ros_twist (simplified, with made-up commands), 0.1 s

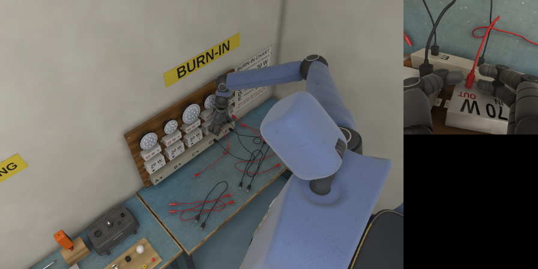R 754 -559 156, 14 -4 -99, 1 100 -4, 24, tips 0 -24 158, 15 22 160, -15 22 160. Base. Camera 8 395 1424, 47 -50 -73, -78 -61 -8

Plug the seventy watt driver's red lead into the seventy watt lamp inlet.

twist: {linear: {x: -0.027, y: 0.004, z: 0.015}, angular: {x: 0.00, y: 0.00, z: 0.00}}
gripper: {position: 0.022}
thumb: {thumb_x: 0.000, thumb_y: 0.000, thumb_z: 0.000}
index: {index_x: 0.000, index_y: 0.000, index_z: 0.000}
middle: {middle_x: 0.000, middle_y: 0.000, middle_z: 0.000}
cmd_vel: {linear: {x: 0.000, y: 0.000}, angular: {z: 0.00}}
